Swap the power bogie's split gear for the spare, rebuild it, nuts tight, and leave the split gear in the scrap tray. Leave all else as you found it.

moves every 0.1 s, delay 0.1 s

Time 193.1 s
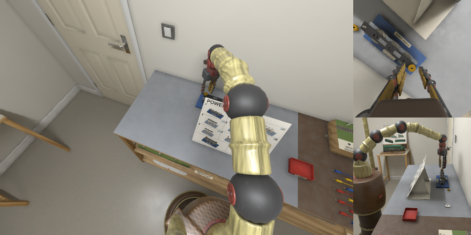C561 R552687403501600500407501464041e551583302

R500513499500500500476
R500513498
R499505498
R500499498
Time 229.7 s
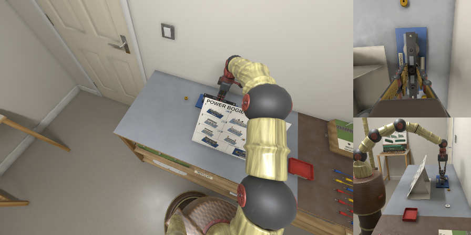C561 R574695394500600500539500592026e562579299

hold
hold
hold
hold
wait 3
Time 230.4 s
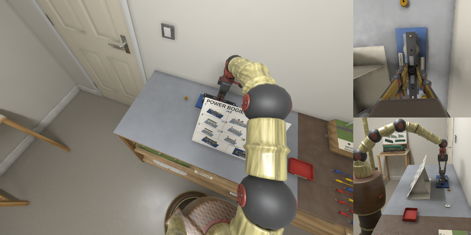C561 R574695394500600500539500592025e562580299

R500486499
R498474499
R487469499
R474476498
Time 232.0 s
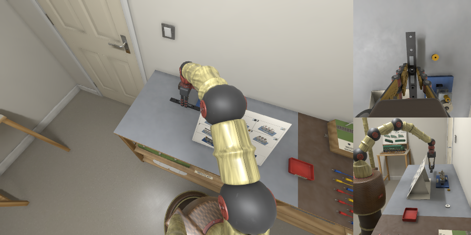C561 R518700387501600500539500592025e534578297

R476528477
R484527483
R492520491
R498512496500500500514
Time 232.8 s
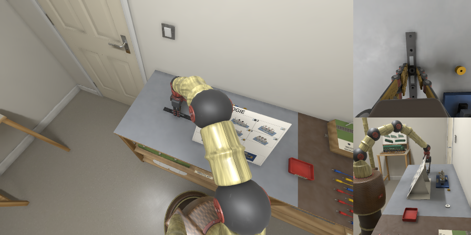C561 R506715378501600500539500592026e527582297

R500498499
hold
hold
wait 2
R500487498
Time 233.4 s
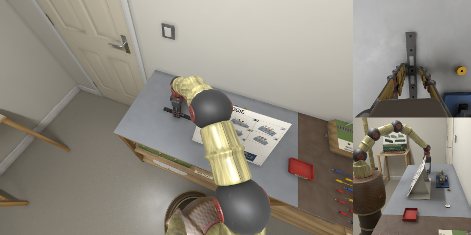C561 R506716378501600500539500592041e527582297

R502476499501500500517
R510463505
R520460510
R532464518
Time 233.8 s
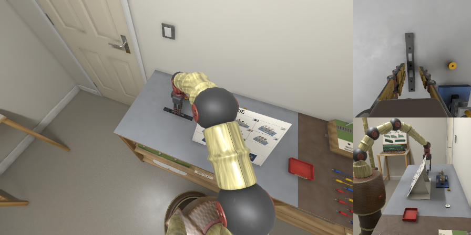C561 R509705380501600501539499592041e529578294

R541474520499500500500
R548482518
R551484512
R552486506
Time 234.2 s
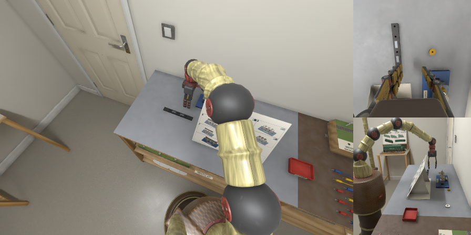C561 R523696387500600500539500592059e537575296

R553486502
R554488499
R554490498
R554491497
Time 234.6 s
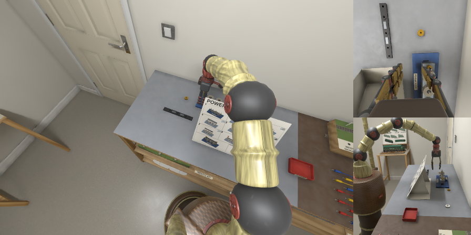C561 R546691390500600500539500592058e548573295

R554491496
R554491496
R553493495
R550496496
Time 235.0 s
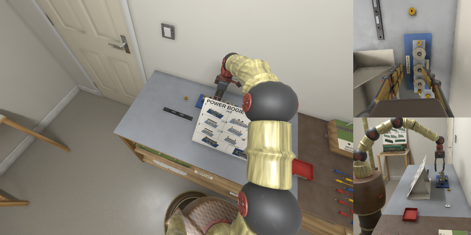C561 R571688389500600500539500592058e559572294

R544499496
R531503497
R518505498
R507503498
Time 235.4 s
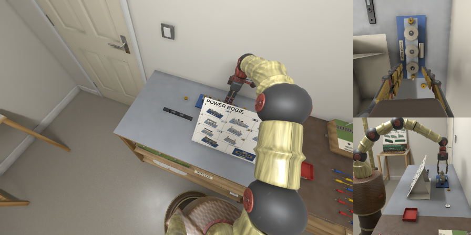C561 R587689388500600500539500592058e567574294

hold
hold
hold
R501505498
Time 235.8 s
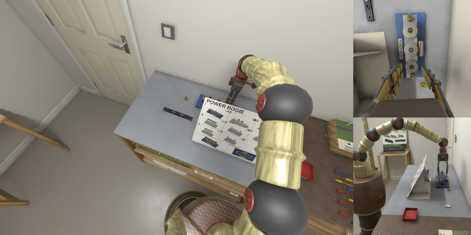C561 R588690388501600500539500592058e568574294

R501512498
R500516498
R500514499500500500477
R499510498
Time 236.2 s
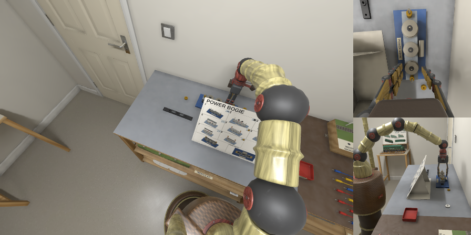C561 R588695388501600500539500592058e569577296

R500504498
hold
hold
R500498498501500500484
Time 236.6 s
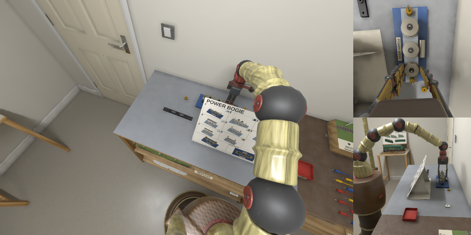C561 R588698388501600499539500592049e569578296

R500498499
hold
hold
hold
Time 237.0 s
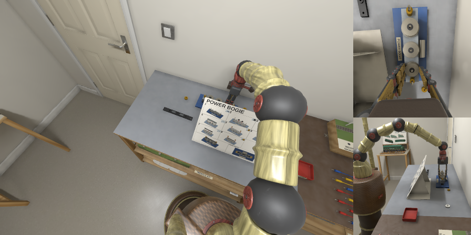C561 R588698388501600500539500592042e569578296

hold
hold
hold
R500485499
R499472499
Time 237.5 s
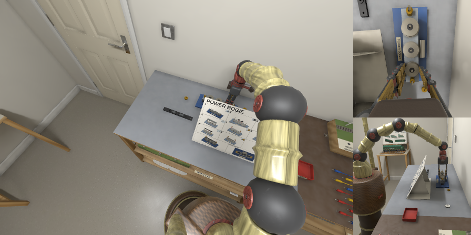C561 R588698388501600500539500592042e569578297

R494461499
R485461499
R471471499
R458487500
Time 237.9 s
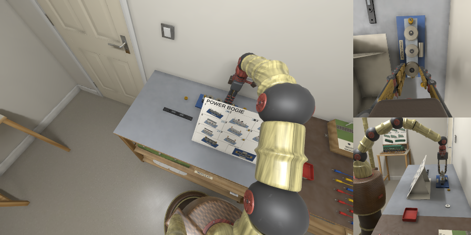C561 R585685388501600501539499592042e566571292

R452503500
R451511500
R453515499500500501500
R454517499
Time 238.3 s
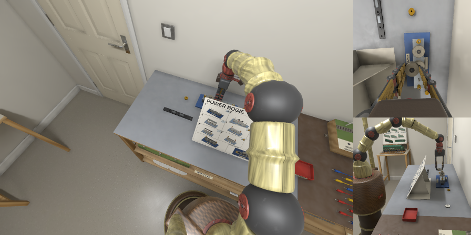C561 R567685389501600500539499592042e558570293

R455519499
R454520499
R455521499
R457523499
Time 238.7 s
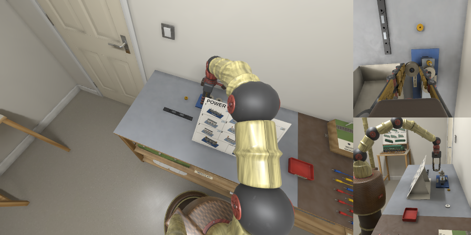C561 R547694389501600500539500592042e549574295

R461528499
R466530500
R477530499
R488526499
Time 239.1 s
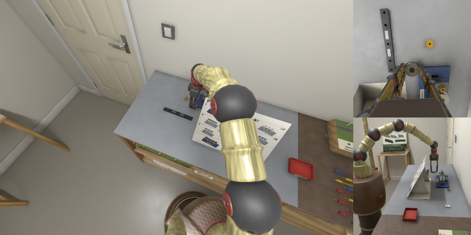C561 R531706389501600500539500592042e540581299

R496516498
R499507498500500500515
R500501498500500500500
R500500498500500500517
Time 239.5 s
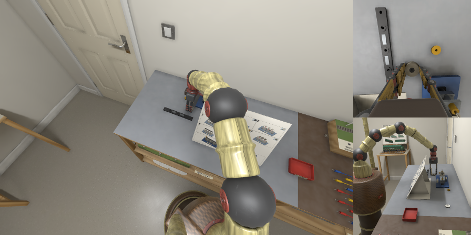C561 R528714389501600500539500592042e539586301

hold
hold
hold
hold
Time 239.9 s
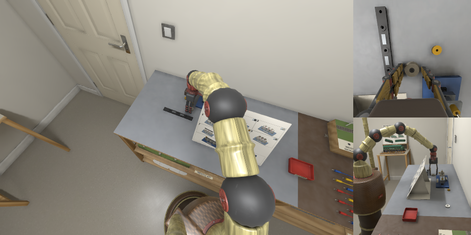C561 R527715389501600500539500592056e538586301

hold
R500490498
R501480498
R504463499
R510453499
